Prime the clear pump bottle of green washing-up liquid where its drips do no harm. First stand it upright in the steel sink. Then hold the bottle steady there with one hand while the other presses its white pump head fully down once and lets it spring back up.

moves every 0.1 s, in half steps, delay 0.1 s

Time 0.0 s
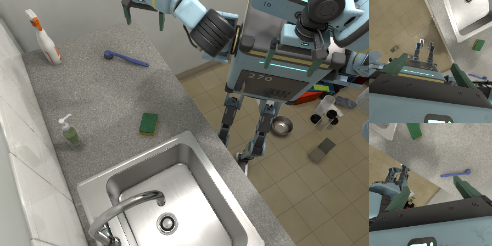C559 R473657447500600499402501522110e524617393 L580636380500600499402500522110e650612370

hold
R496502495498502501500
R492506486496504501500
R483512471492508502500
R475518457488512503500
R464528440483516507500
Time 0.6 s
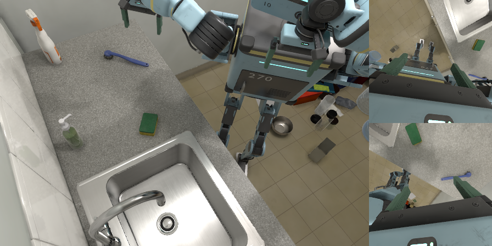C559 R470659443499600495404500526110e524619392 L580636380500600499402500522110e650612370

R456536425479518508500e494526481
R448540419476518509500e495524483
R441544417474516510500e489526484
R437548418474514510500e483528486
R436550421474510512500
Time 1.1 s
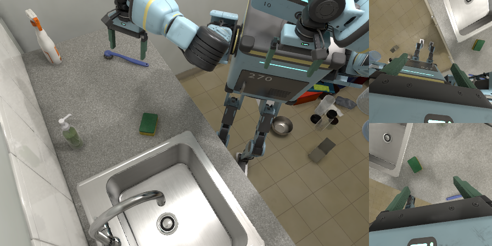C559 R454671420488596473409501542110e520628386 L580636380500600499402500522110e650612370

R435552425474506512500
R433554432474502512497
R430556437473498514500
R429560441473492514497
R429562448475488514500
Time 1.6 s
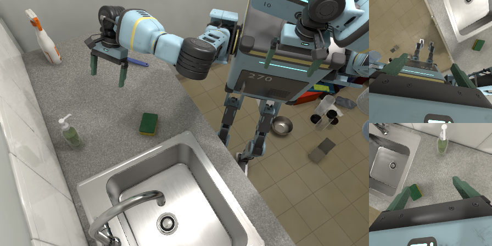C559 R436686401479585451409502542104e511634385 L580636380500600499402500522110e650612370

R428564452475484514497
R428566458474480512500
R430564466476478509497
R433564471476474509500
R437562477477472509497
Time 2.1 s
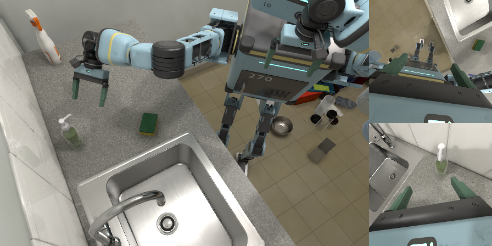C559 R417704390484569429403501523098e490643394 L580636380500600499402500522110e650612370

R441560484479472506500
R445556489480470504497
R452548493482472503500
R463540496486478502497
R475528499490484501500
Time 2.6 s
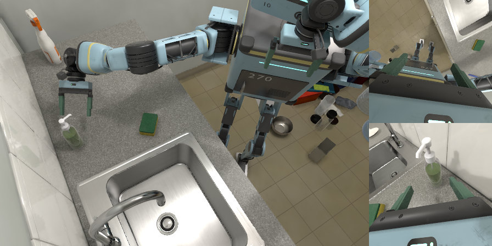C559 R404717386501556417400501500089e472656407 L580636380500600499402500522110e650612370

R484516501494490500497
R492508500496494501500
hold
hold
R499500498
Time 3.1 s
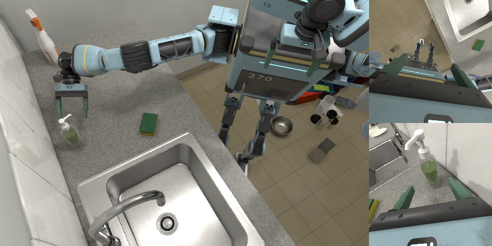C559 R401720386507552415400500492086e466663416 L580636380500600499402500522110e650612370

R499500488
R499502475500500500497
R500506456
R500508444
R501506439
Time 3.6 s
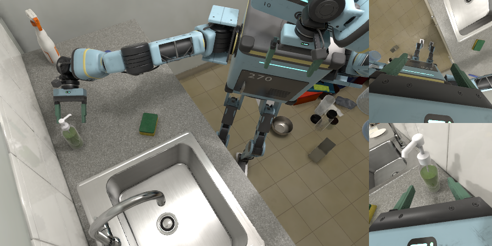C559 R401721377507552415400500492083e468665413 L580636380500600499402500522110e650612370

R500504444
R500504458
R502504477
R501500489
hold
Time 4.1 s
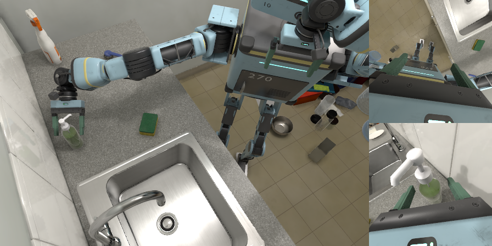C559 R401722368506553415400500492083e469666410 L580636380500600499402500522110e650612370

R500500500
R500500500500500500497
hold
R500500500500500500497
R500500500500500500497
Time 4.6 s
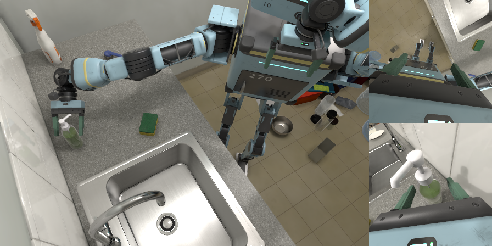C559 R401722367506552415400500492079e469666410 L580636380500600499402500522110e650612370

hold
R500500500500500500497
hold
R500500500500500500497
hold
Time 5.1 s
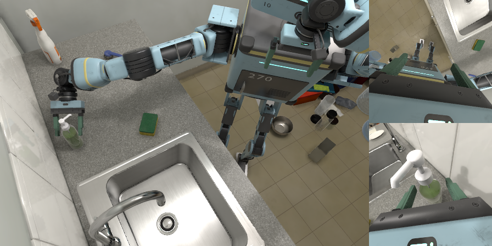C559 R401722367506552415400500492071e469666410 L580636380500600499402500522110e650612370

R500500500500500500497
hold
R500500500500500500497
hold
R500500500500500500497
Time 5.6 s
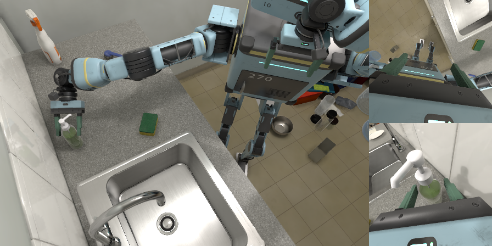C559 R401722367506552415400500492065e469666410 L580636380500600499402500522110e650612370

hold
R500500500500500500497
hold
R500500500500500500497
hold
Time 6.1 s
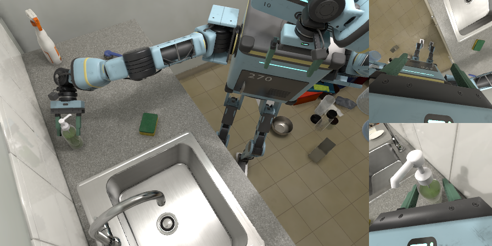C559 R401722367506552415400500492056e469666410 L580636380500600499402500522110e650612370

R500500500500500500497
hold
R500500500500500500497
hold
R500500500500500500497
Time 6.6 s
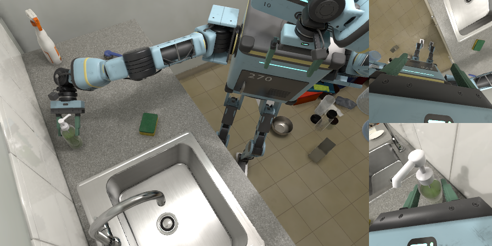C559 R401722367506552415400500492052e469666410 L580636380500600499402500522110e650612370

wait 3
R502490499
R506478498
R511462495
R513450494
R511456495
R506470498
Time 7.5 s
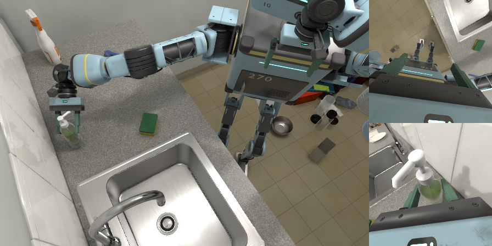C559 R403713366506552415400500493052e472659407 L580636380500600499402500522110e650612370

R502486499
hold
hold
R502498499
hold
R502498499 L500502500500500500460
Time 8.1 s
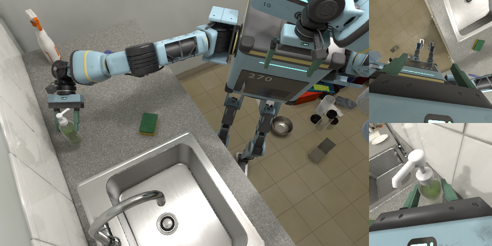C559 R404711366506553415400500493052e473657407 L580636380500600499402500522110e650612370

R508498493500498500500 L496508495498502501460
R520496484500494500500 L495516489497506503460
R541492469500488500500 L490530478497512503460
R561490458500484500500 L483544470493518506460
R574488447500480500500 L476560459492522507460
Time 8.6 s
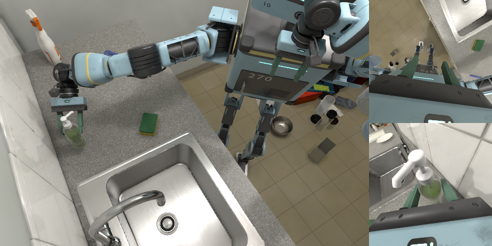C559 R412710360513553416401500485052e477655402 L577643376497600496405499530044e650616366

R583490443500478500500 L472572452490526509460
R589492439500476500500 L467580449488528510470e505542465
R589494441500476500500 L466580447487528512500e505542467
R590498445500474500500 L464578448487528512500e503546468
R593504446502474499500 L464582448487528512500e501550468
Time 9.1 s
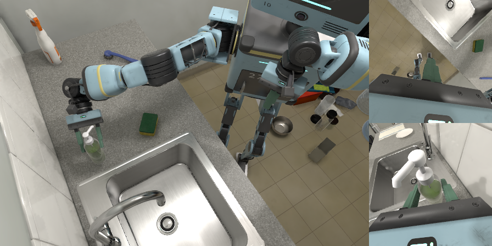C559 R436708344531553421407500463052e490651391 L568664362486598487416495554000e650628357

R593508446500474500500 L462582448487526514500
R591510449500474500500 L462580448487526514500
R593518454500472500500 L461578451487526514500
R592524459500472500500 L459578453487524514500
R591532463500472500500 L459580453485522515500
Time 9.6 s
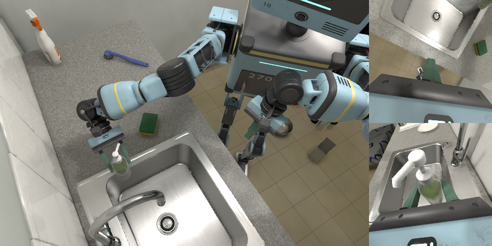C559 R462712331550553432420500441052e503652382 L557686348470594482433493574000e650643349

R592536465500472500500 L458580454485522515500
R593540469499472498500 L458578454486522517500
R592542473499472498500 L456578455484520517500
R591544478500472500500 L454576457484516517500
R590548480500470500500 L453572461484514515500
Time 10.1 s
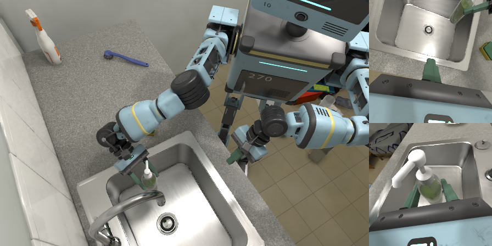C559 R487724323566553448438500421052e514659376 L544707335452585477450495586000e648660345

R589552485500470500500 L461562467485512515500
R587554492499472498500 L469548473489510512500e489532499
R584558496499474498500 L479532483492506509500
R579564500499476498500 L487518491495504506500
R571570500500480500500 L493508496
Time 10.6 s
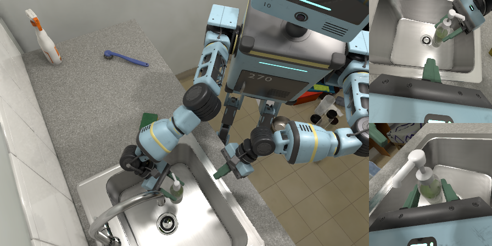C559 R511740320578553467461500408052e523671372 L537719329443578474458500591000e645669345

R558576500500486500500
R544574500500492500500
R525570501 L502500499
R513556502e502550506
R505546503e502552508 L500500500
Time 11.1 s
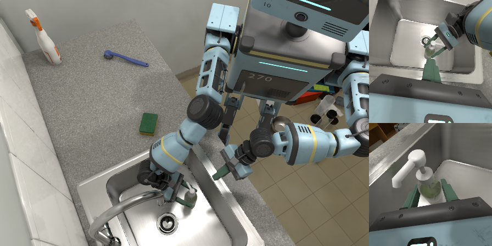C559 R522760320580553473468500405052e526685373 L537720329442577474458499591000e645669345

R502534499e498538509
R500526500e493526506
R498514501e494514502
R499514502500500500500
hold
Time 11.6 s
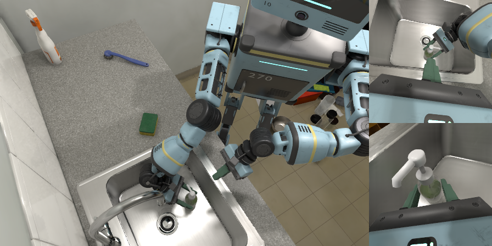C559 R522764320581552473468499405052e525691374 L537720329442577474458499591000e645669345

hold
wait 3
L497498497
hold
L497500497
hold
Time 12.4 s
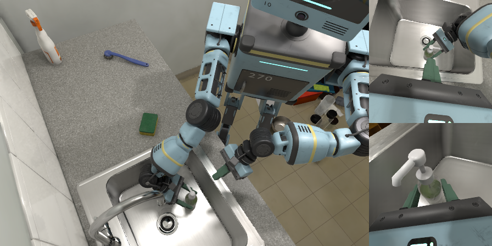C559 R522764320581552473468499405051e525691374 L536720329442577474458499591000e644669345

hold
R499512502502502501511 L494506495
R499508502 L487512491
R501504502 L478520488
R499490498 L469526486498500501500
L460536484
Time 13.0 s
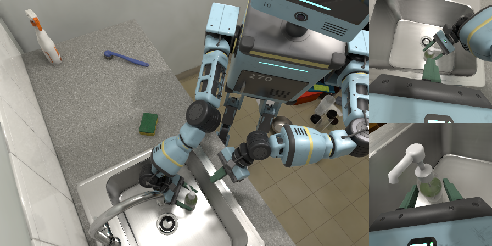C559 R522765320581552472468500405062e526691374 L534722327443578474458499591000e642671346

L455542480
L457540479
L466532483
L476522488
L486514494
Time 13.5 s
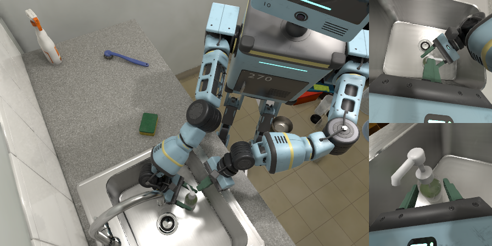C559 R522764320581552472468500405062e526690374 L522732322442577474458500591000e628679351

L493508498
hold
hold
hold
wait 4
R500500500500500500497 L500502500
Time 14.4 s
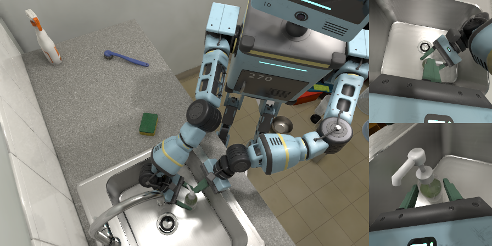C559 R522764320581552472468500405062e526690374 L521734321442577473458500591000e627680352

L496504499
R500500500500500500497 L491508498
L489508497
R500500500500500500497 L487510498
L487510498
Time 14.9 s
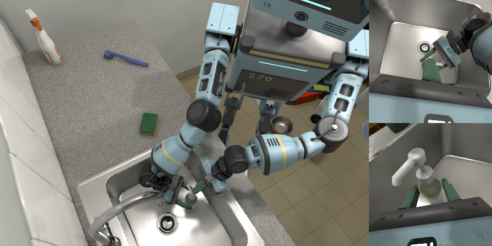C559 R522764320581552472468500405053e526690374 L518736321442577473458500591000e624681353

R500500500500500500497 L489514499
L494518500
R500500500500500500497 L498522499
L499524498
L500528500
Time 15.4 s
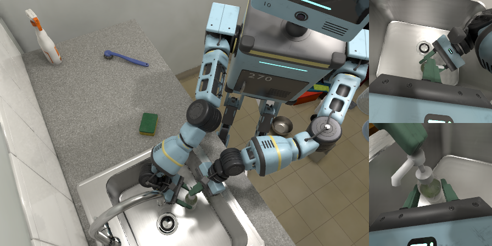C559 R522764320581552472467500405052e526690374 L517740320442577473458500591000e621684355

L500534500
L501540502
L501544502
R502500499500498500500 L500552500
L500556500
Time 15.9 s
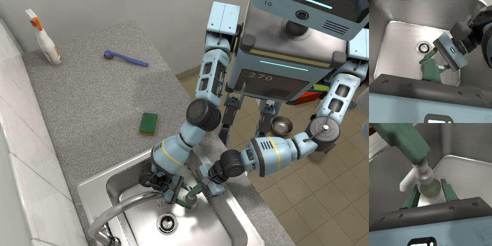C559 R522764320580553472467500406052e525691374 L517743320440575472458500591000e622686356

hold
R497504497500500500500 L496504495500500500510
L496504495500500500505
hold
hold
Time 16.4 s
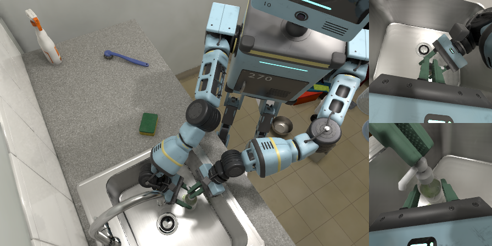C559 R522764320581552472467501406052e525691374 L516742320439574472458500591001e622686355

hold
L499510498
L499510498501500498500
hold
hold
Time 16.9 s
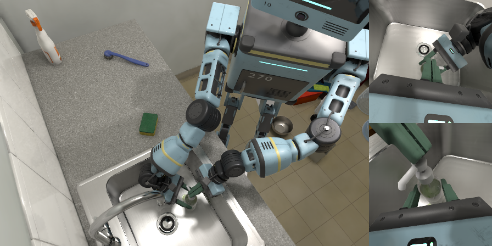C559 R522764320581552472467501406051e525691374 L516742320439574472458500591001e622686355

L500506500
L500498500
L505482503
L512464507
L524450512
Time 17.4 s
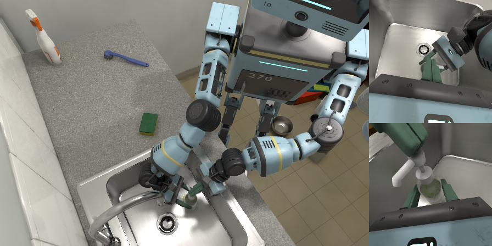C559 R521764320581552472467500405051e525691374 L517737321440575472458500591000e624683353

L536438517
L545434520
R500504500500500500524 L548436522
L548438522
L546438522
